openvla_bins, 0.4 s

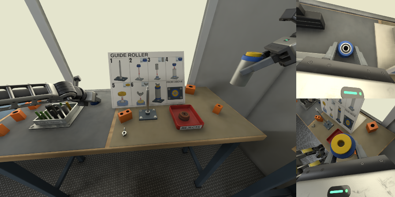R 345 -107 358, -61 39 69, 50 -48 72, 50. L -320 11 586, 0 19 98, 100 0 0, 50. Base. Head 0 34. Camera 1158, 0 -83 -56

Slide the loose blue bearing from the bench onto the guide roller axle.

128 128 128 128 128 128 91 134 99 106 127 128 128 93 128 128 128 128 128
